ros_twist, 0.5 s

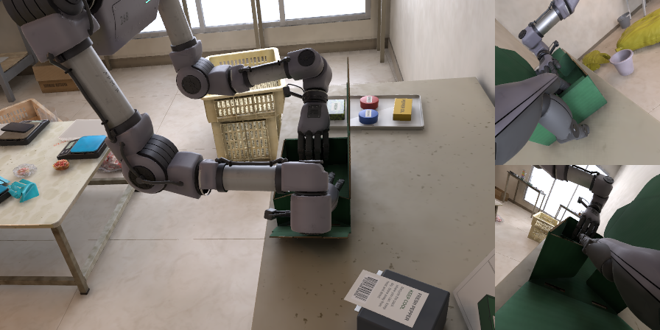R 429 -87 807, -10 36 -93, 6 93 36, 26, tips 49 106 74, 30 140 101, 5 153 102, -20 145 97, -44 122 84. L 398 123 825, 0 -16 -99, 0 99 -16, 43, tips 14 -18 124, 23 -76 125, 5 -76 125, -13 -75 122, -34 -76 109. Base. Camera 574 -929 1512, -26 80 -54, 96 23 -13

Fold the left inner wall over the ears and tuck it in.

right_twist: {linear: {x: 0.000, y: 0.000, z: 0.000}, angular: {x: 0.00, y: 0.00, z: 0.00}}
right_gripper: {position: 0.027}
right_thumb: {thumb_x: 0.008, thumb_y: -0.003, thumb_z: 0.000}
right_index: {index_x: 0.000, index_y: 0.000, index_z: 0.000}
right_middle: {middle_x: 0.000, middle_y: 0.000, middle_z: 0.000}
right_ring: {ring_x: 0.000, ring_y: 0.000, ring_z: 0.000}
right_little: {little_x: 0.001, little_y: -0.002, little_z: -0.003}
left_twist: {linear: {x: -0.001, y: -0.001, z: 0.066}, angular: {x: -0.02, y: 0.00, z: 0.11}}
left_gripper: {position: 0.043}
left_thumb: {thumb_x: 0.002, thumb_y: 0.000, thumb_z: 0.000}
left_index: {index_x: 0.000, index_y: 0.002, index_z: 0.000}
left_middle: {middle_x: 0.000, middle_y: 0.000, middle_z: 0.000}
left_ring: {ring_x: 0.000, ring_y: 0.000, ring_z: 0.000}
left_little: {little_x: 0.000, little_y: 0.000, little_z: 0.000}
cmd_vel: {linear: {x: 0.000, y: 0.000}, angular: {z: 0.000}}
